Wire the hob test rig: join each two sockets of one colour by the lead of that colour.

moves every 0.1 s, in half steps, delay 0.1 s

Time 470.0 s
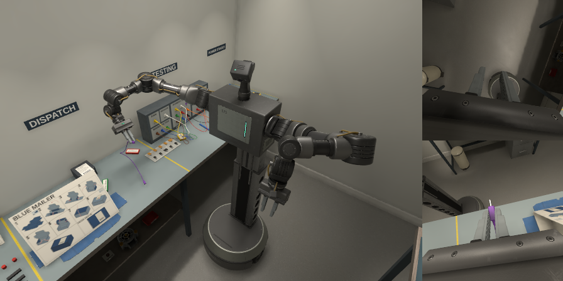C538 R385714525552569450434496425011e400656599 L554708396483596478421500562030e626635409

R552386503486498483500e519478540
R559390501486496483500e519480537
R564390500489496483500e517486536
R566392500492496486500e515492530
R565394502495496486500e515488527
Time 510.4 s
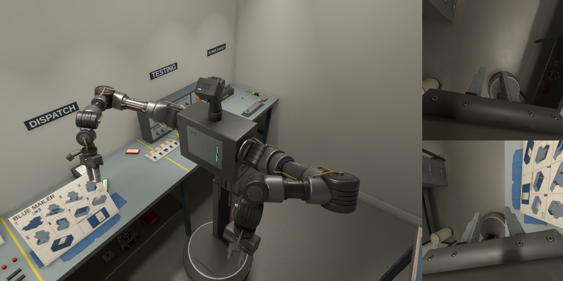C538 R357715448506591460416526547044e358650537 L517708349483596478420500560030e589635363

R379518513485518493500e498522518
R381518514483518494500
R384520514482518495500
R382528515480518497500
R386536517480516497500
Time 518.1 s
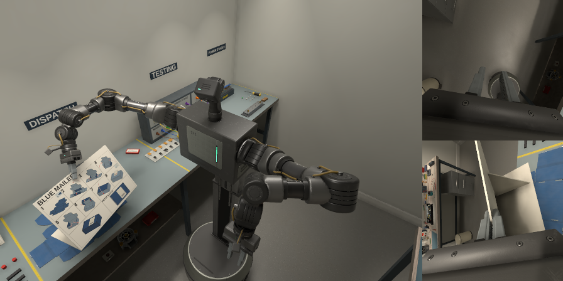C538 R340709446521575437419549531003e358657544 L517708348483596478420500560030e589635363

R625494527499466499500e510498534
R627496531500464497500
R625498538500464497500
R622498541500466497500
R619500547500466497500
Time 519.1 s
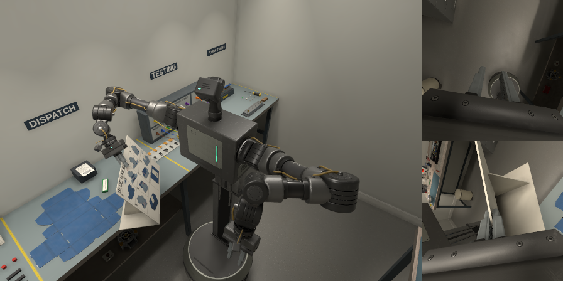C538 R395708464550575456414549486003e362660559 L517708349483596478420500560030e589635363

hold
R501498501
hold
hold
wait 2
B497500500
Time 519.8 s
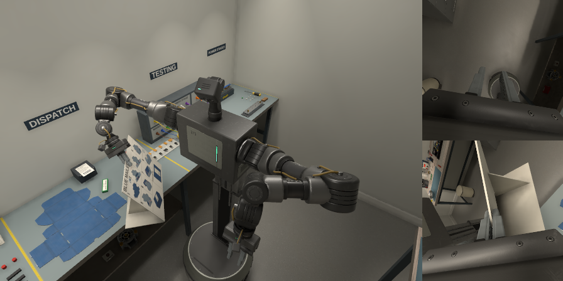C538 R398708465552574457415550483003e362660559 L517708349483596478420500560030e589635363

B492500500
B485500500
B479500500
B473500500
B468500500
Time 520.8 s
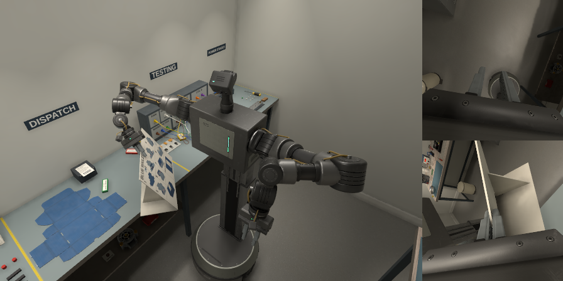C538 R414708485552574458415550483003e379660579 L533708368483596478420500561030e605635383

B438500500
B436500500
B433500500
R501498501 B430500500
B427500500
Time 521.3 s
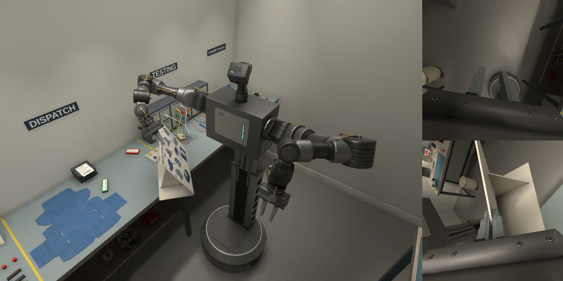C538 R435708510552574458415550483003e399660604 L554708394483596478420500560030e626635408

B425500501
B425500501
B424500500
B423500500
B423500500
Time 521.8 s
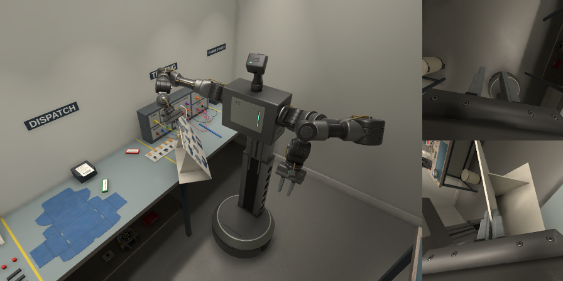C538 R460708540552574458415550483003e424660634 L579708424483596477420500560030e651635438

B425500500
B426500500
B426500501
B429500501
B433500500
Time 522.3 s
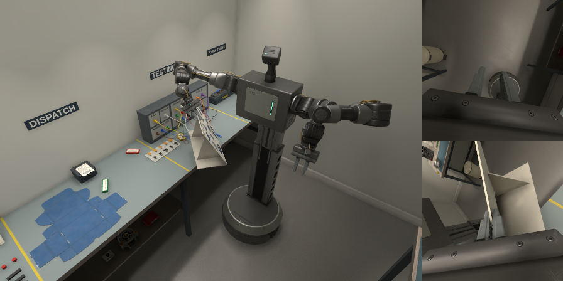C538 R485708571552574458415550483003e449660665 L604708455483596477420500560030e676635469

B436500500
B439500500
B444500500
B447500500
B453500500
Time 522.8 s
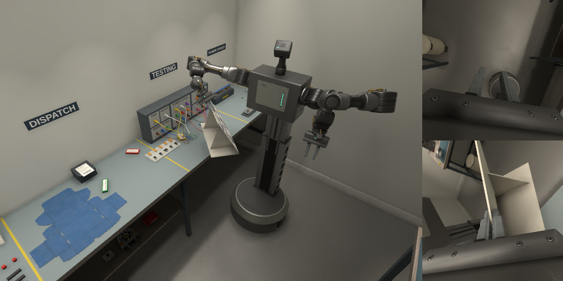C538 R506708597552574458415550483003e470660690 L625708480483596477420500560030e697635495

B458500500
B462500500
B468500500
B474500500
B481500500
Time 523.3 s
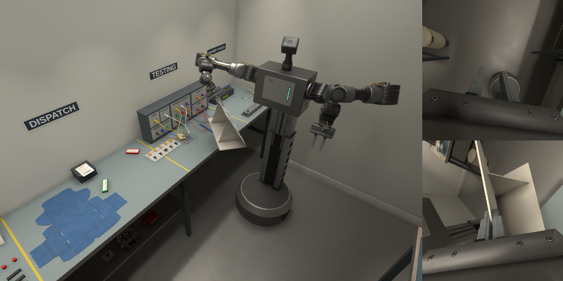C538 R520708613552574458415550483003e484660707 L639708497483596477420500560030e711635511

B487500501
B492500500
B497500498
B500500492
B501500483
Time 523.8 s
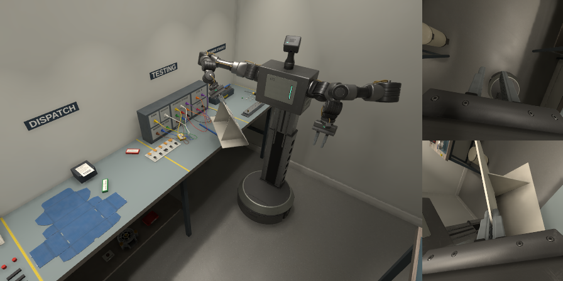C538 R524708618552574458415550483003e488660712 L643708502483596477420500560030e715635516

B500500472
L497498503 B500500462
R500498506 B500500453
B500500445
L499500501 B500500439
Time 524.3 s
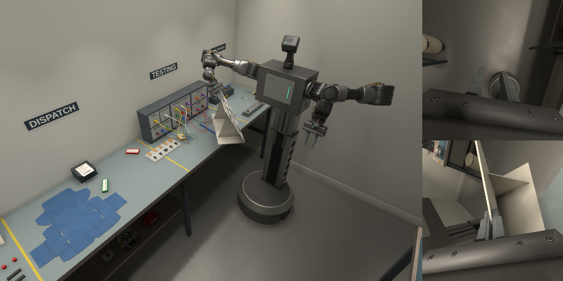C538 R521708630547574452414550492003e496660728 L627708502481596480427500569030e700635508

R500500503 B500500433
B500500426
L499500501 B500500422
B500500418
B500500417
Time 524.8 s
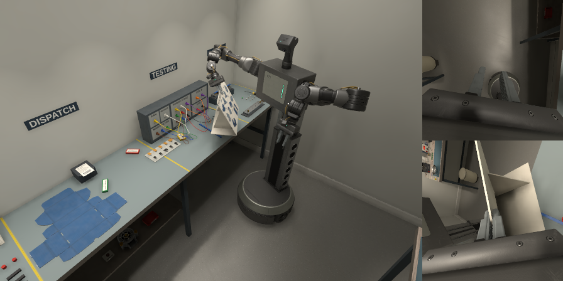C538 R520708657535574443414550511003e520661761 L594708508477596484444500583030e662635497

B500500415
B500500416
B500500417
B500500420
B500500426
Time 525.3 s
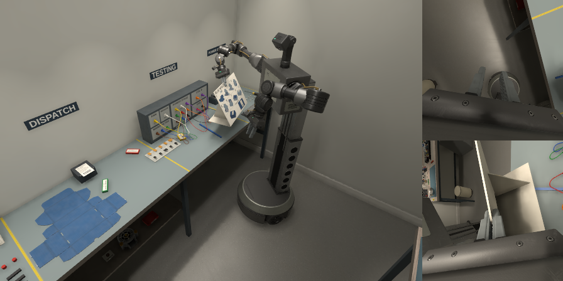C538 R529708695514574435423550539003e559661791 L550708530473596493475500597030e615635497

B500500429
B500500436
B500500443
R500496497 L502500496 B500500450
B500500460
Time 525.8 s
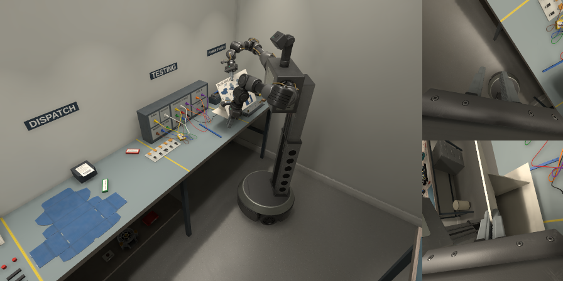C538 R544708721498574433435550557003e597661805 L523708555472596500499500600030e578635507

R500498497 L503500497 B500500469
L503500497 B500500479
R500498497 B500500489
L502500496
hold
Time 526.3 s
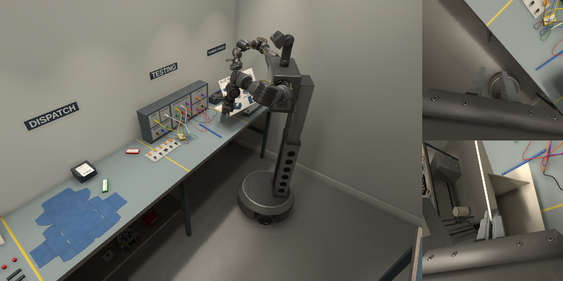C538 R551708730491574434441550564003e613661809 L514708567472596502510500600030e564635513

R500498497
hold
hold
hold
R490504504499494499500
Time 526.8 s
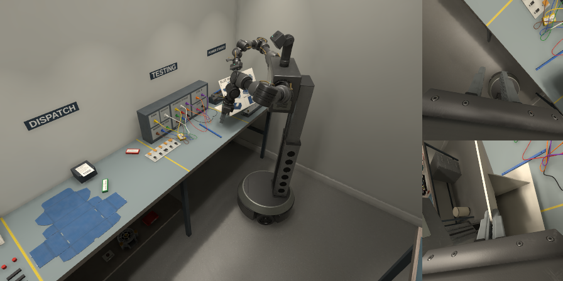C538 R551708729491574434441550564003e613660809 L514708567472596503510500600030e564635513

R479508507499486499500
R464514512500478500500
R456520514500472500500
R450524517500470500500
R449524519499468499500
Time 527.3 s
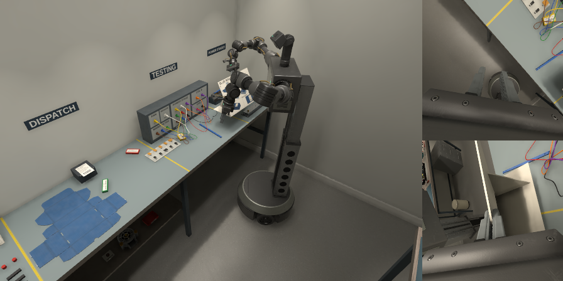C538 R545711731500574433433550555003e603658806 L515708567472596503510500600030e564635513

R450526520499468499500
R451534519500470500500
R459548517500476500500
R467560515500480500500e437500466
R481568512501488499500
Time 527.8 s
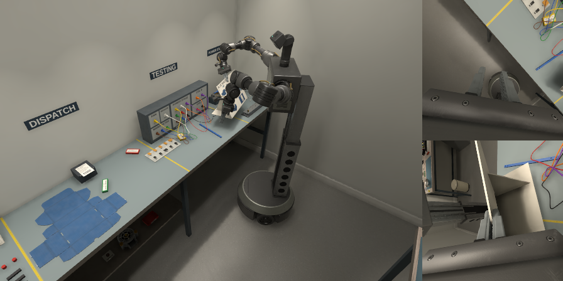C538 R533719736518574435421550535003e583655797 L514708567472596503510500600030e564635513

R490568510501494499500
R496566507
R497560506500498500500
R497554503
R499546501
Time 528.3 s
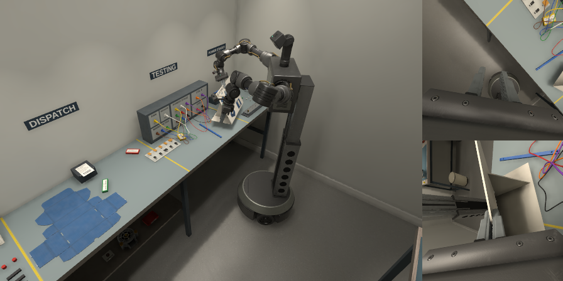C538 R530736738522574436418550529003e575661794 L515708567472596503510500600030e564635513

R500538500
R501532499
R503530500
R501528501
R501518501
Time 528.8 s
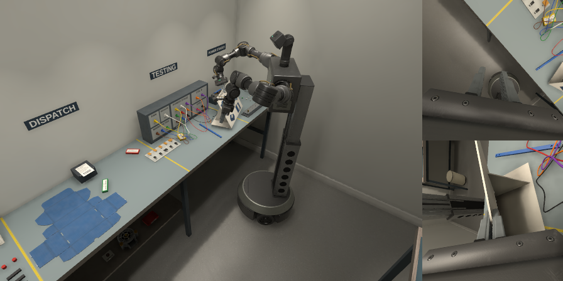C538 R529746738522574436418549529003e573667793 L514708567472596503510500600030e564635513

hold
hold
hold
hold
hold
hold
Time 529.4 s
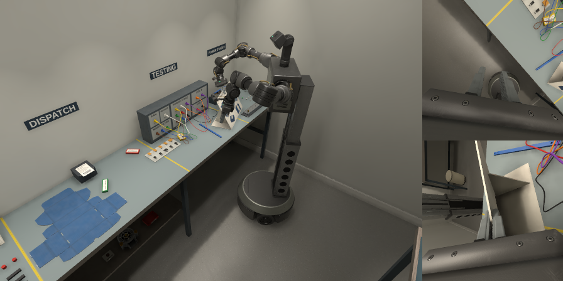C538 R529749739522574437418550529003e572668792 L515708567472596503510500600030e564635513

R503498500
hold
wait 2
R500500500500500500540
R500500500500500500540
R500500500500500500540
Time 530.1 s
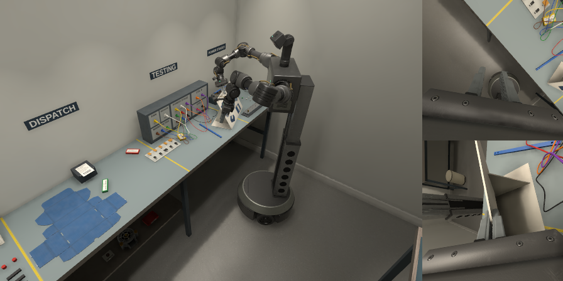C538 R530749739522574437418550529003e573668793 L515708567472596503510500600030e564635513

R500500500500500500528
hold
hold
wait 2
R500492506
R495478518
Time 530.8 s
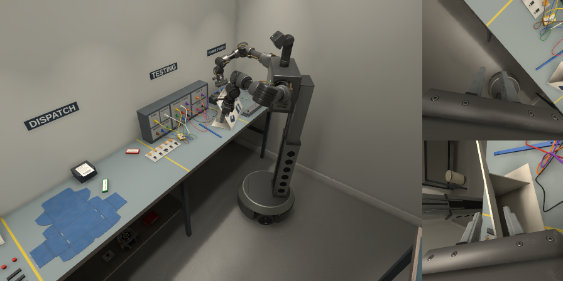C538 R529749739522574437418549529044e573668793 L515708567472596503510500600030e564635513

R491462531
R486450541e497458491
R496438540
R513422531
R535410519
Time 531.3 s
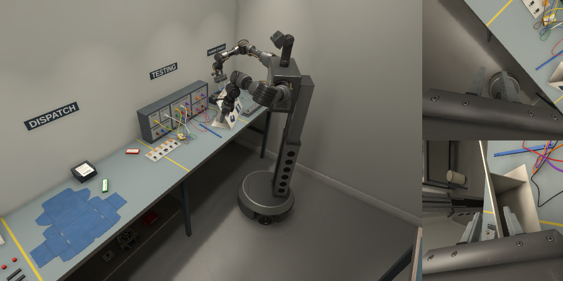C538 R528739746522574437418549529044e573661792 L514708567472596503510500600030e564635513

R549406511
R556406507
R555408506
R548418504
R535438502e537464507
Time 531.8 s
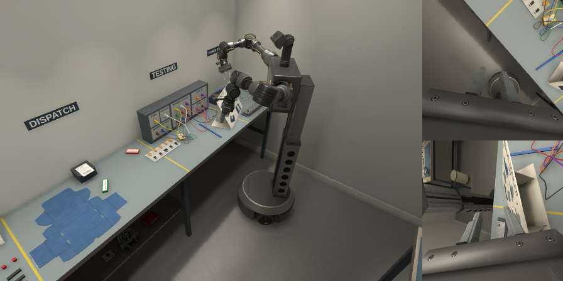C538 R539717749522574437418549530044e587650798 L515708567472596503510500600030e564635513

R523460501e523470501
R511482500
hold
hold
hold
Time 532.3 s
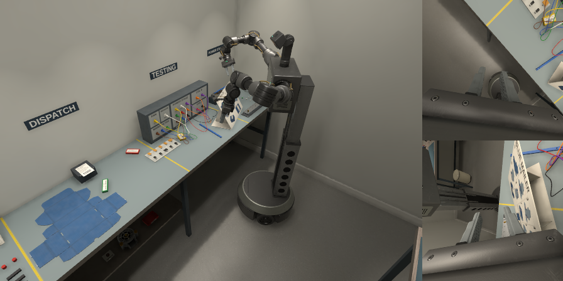C538 R544707750522574437418549530044e593645800 L515708567472596503510500600030e564635513

hold
hold
hold
hold
hold
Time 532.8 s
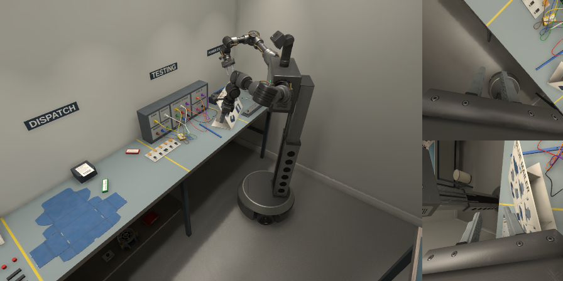C538 R544708750522574437418549529044e593645799 L515708567472596503510500600030e564635513

hold
hold
hold
hold
hold
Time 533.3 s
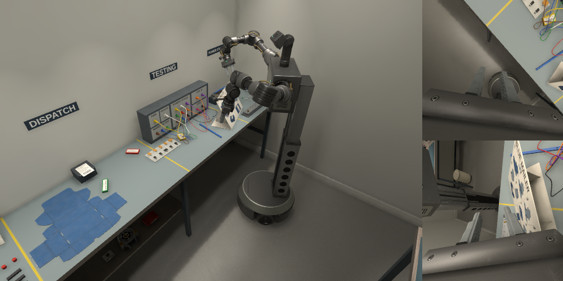C538 R544708750522574437418549529044e593645799 L515708567472596503510500600030e564635513

done
